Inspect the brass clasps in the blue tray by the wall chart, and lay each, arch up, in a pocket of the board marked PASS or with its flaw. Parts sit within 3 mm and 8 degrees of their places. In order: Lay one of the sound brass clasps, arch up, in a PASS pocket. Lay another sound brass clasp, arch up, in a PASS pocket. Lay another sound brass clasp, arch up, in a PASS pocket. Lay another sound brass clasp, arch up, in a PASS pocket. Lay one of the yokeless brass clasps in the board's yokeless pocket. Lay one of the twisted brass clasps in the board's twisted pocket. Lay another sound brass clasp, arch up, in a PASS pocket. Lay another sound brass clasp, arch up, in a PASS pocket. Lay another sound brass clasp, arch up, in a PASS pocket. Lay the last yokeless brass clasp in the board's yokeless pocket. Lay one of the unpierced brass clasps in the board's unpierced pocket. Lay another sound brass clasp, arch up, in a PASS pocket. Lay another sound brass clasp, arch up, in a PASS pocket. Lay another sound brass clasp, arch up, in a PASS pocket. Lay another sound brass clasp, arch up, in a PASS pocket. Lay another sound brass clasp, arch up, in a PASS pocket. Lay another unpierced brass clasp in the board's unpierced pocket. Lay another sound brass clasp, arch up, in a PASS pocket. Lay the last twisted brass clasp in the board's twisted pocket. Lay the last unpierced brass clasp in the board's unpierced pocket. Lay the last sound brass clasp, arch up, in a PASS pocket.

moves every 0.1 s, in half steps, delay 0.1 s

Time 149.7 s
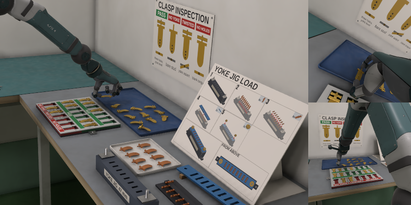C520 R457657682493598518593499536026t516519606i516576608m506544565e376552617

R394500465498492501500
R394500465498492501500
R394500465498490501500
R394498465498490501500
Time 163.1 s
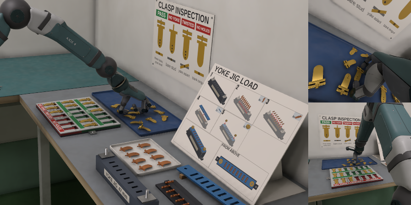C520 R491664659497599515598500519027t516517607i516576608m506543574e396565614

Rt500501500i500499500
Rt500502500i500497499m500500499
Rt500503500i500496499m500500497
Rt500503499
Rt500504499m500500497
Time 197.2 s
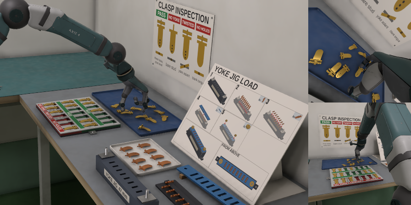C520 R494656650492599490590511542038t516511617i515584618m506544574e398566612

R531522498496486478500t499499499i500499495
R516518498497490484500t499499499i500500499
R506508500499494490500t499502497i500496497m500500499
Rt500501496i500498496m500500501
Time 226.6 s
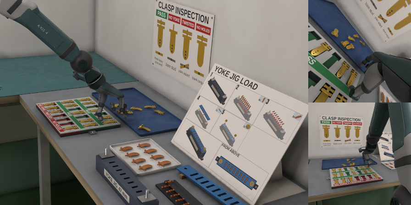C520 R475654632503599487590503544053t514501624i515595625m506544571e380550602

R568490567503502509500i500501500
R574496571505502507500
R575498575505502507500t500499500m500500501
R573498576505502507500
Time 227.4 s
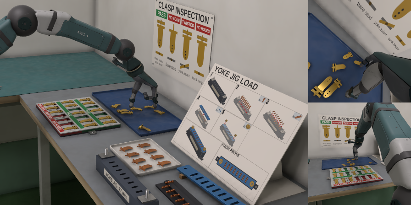C520 R503653660490599493590513541057t515497625i515596625m506543574e404574616

R529508528502506506500
R514510514
R504506505502502499500
R501502502
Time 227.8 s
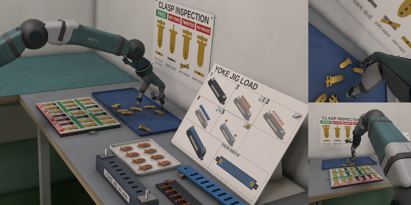C520 R506654664486599494591515538057t515497625i515596625m506543574e408582619

hold
hold
hold
R499508503
R499516503
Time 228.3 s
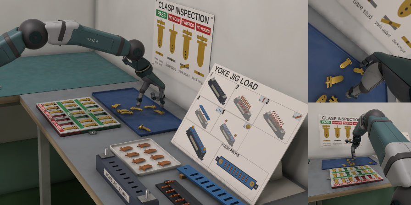C520 R506655664487599494591514538057t515497625i515596625m506543574e408582619

R499516503
R497510499501500502500
R489504487499502504500
R483500476498502505500
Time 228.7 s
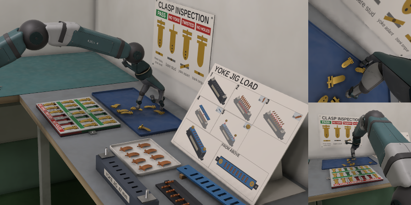C520 R505658663485599494591516538057t515497625i515596625m506543574e408582619

R482496468498504505500
R482498468498504505500
R482498468498504505500
R482498468498504505500
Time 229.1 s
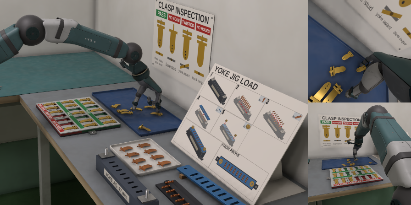C520 R502657657482598493592519535057t515497625i515596625m506543574e406577616

R487498470
R491498474500504500500
R495490485
R502486493502502495500t500505500i500494499
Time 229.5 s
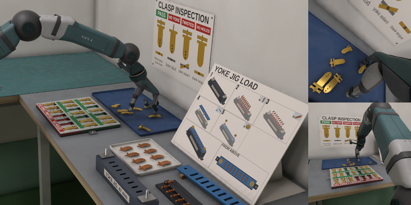C520 R499656652481598494592520533057t515497625i515596625m506543574e404573613

R521492499505504490500t500509496i500487488
R537506497509508484500t500511491i500486485
R546520499510510481500t500512484i500492487
R544526497510510481500i500497492
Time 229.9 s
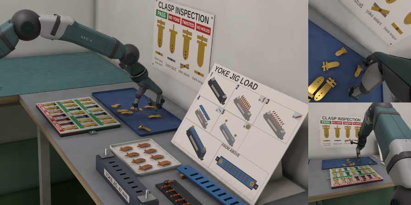C520 R506657652490600499595509529035t516511616i515579611m506543574e405574613

R531524498507508485500t500504492
R516518498507504489500t499502499i500499500
R506508500t500501498i500499500
R502504499501500497500i500500499
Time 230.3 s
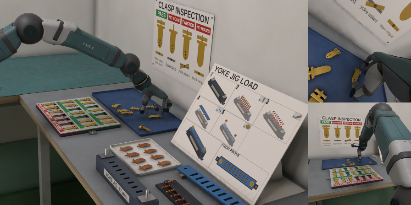C520 R511660652498600504597501526030t515515608i516578608m506543574e407576613

Ri500500499
hold
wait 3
R500508500500502500500
R500518500502502499500
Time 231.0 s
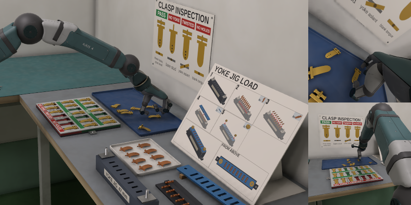C520 R511661652499600504597500526030t516516607i516578607m506543574e407576613

R500518500
R500510500
R500504500
hold
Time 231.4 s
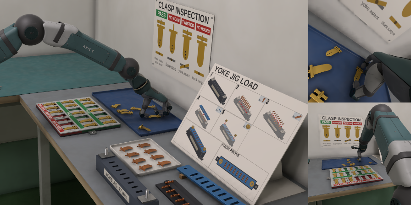C520 R511664652499600505597500525030t516516607i516578607m506543574e407577613

hold
Rt501505500i501495501
hold
Ri501495500
Rt500500499i500499499
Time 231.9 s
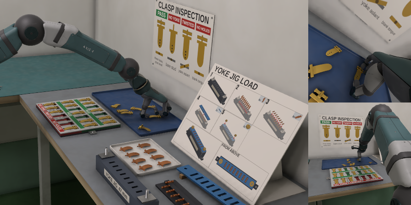C520 R511664652499600505597500525025t516518607i517574607m506543574e407577613

Rt500502499i500497499m500500498
Rt500503499i500497499m500500497
Rt500504499m500500497
Ri500496499m500500497
Rm500500497
Rm500500497
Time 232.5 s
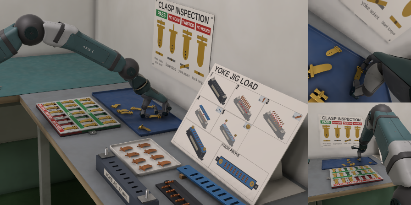C520 R511664652499600505597500525025t516519607i516574607m506544570e407577613

hold
R500494500m500500497
R498484501
R485474501
R462468501500498500500m500501498
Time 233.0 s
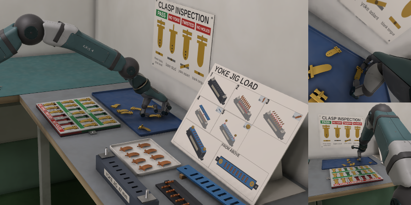C520 R511662652499600505597500525025t516519607i516574607m506544566e406575612

R435472502500496500500
R408484505501494502500
R392494506501494502500
R384498507501492502500
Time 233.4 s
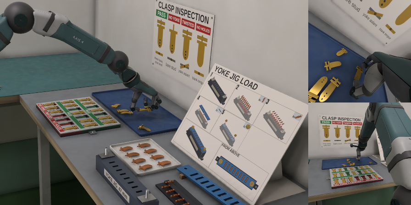C520 R496658652499600505596500528025t516519607i516574607m506545564e395562611

R381498506501492502500
R381500506501490502500
R380500508501490502500
R380500508499488503500
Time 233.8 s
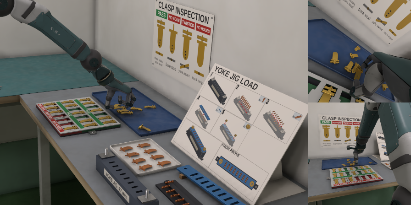C520 R472657653499600505594499533025t516519607i516574607m506545564e380551608

R382500508499488503500
R384500509501488502500
R394500508501488502500
R412502508501490502500
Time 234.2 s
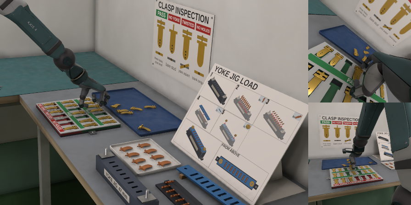C520 R448657654498600506591499541025t516519607i516574607m506545564e366545605

R434506506501492502500
R460510506
R479510505499496503500
R492506503
